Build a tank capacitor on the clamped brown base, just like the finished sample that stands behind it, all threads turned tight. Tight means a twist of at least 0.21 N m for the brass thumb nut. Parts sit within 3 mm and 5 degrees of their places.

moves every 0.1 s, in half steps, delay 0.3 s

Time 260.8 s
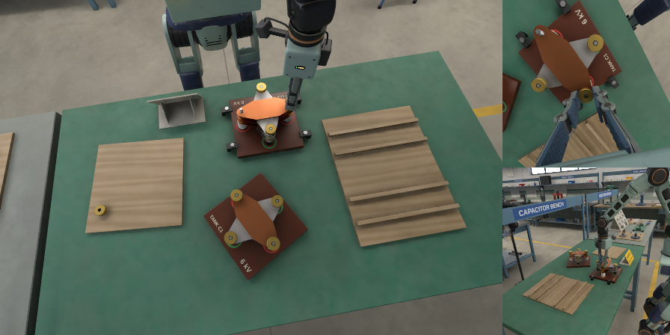C571 R525621337501600499529500596026e501493399

R499502498500568500500
hold
hold
R500502500498500501500
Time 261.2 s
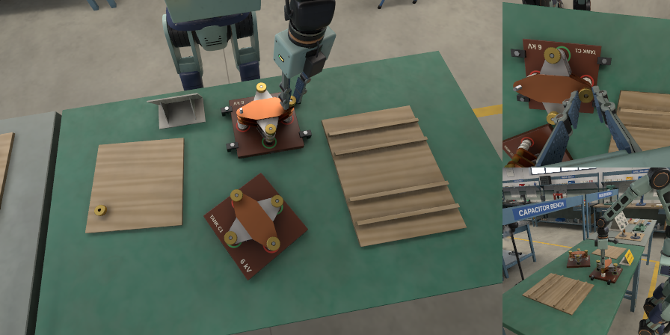C571 R525621337501600499590500545026e509495404

hold
hold
R500502500500500500511
hold
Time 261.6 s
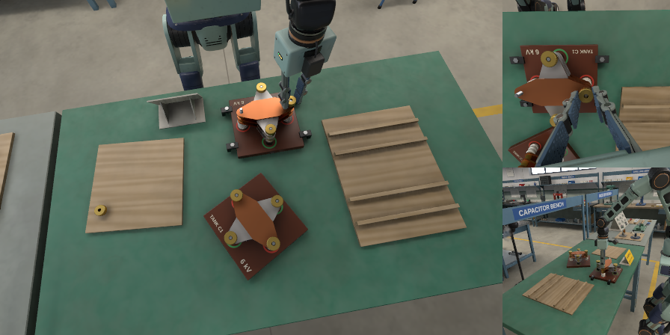C571 R525621337501600499591500541026e510496405

hold
R500500500
R500500500500490500500
R500500500500450500500
